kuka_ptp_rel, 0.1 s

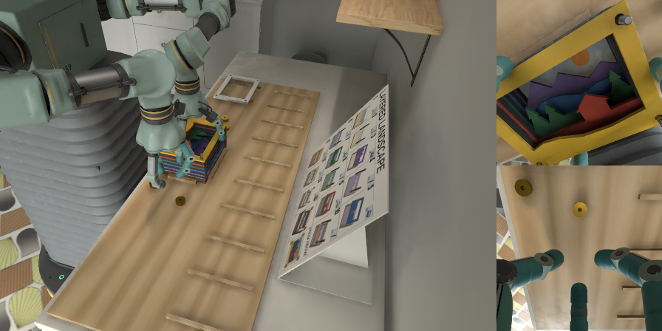R joints 112 45 -111 112 -107 95 -115, 456 -224 959, 0 0 -100, 86 -51 0, 36, tips 0 -26 146, 22 13 146, -22 13 146. L joints 96 9 -97 102 -116 99 -28, 431 -32 910, 0 0 -100, 0 -100 0, 140, tips 0 79 147, 68 -37 147, -68 -37 147. Torso joints 325. Base. Camera 770 -735 1499, -19 73 -66, 96 28 3

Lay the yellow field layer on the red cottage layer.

R: GRIP(35.9)
L: PTP_REL {A1 -0.07, A2 -0.04, A3 -0.04, A4 -0.08, A5 -0.05, A6 -0.05, A7 0.00}
L: GRIP(125.0)
L: SET_thumb({thumb_x 0.0, thumb_y 1.3, thumb_z -0.8})
L: SET_index({index_x 10.4, index_y -0.9, index_z -2.0})
L: SET_middle({middle_x -10.0, middle_y -1.3, middle_z -2.0})
